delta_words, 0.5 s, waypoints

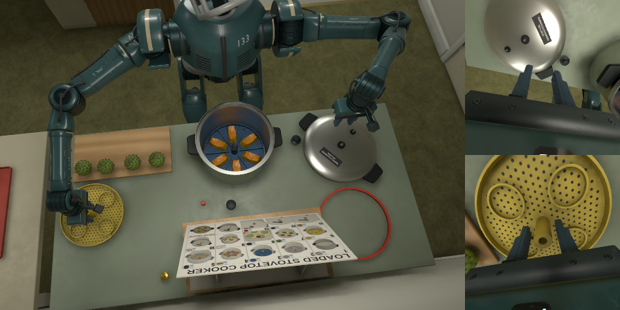R -492 1146 194, 0 100 1, 12 1 -99, 42. L 363 938 451, 0 100 0, -99 0 -13, 34. Base. Camera 1962, 1 94 34, 100 -1 0

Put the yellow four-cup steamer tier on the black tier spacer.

R right 0 tipaway 0 close 26 B500500500
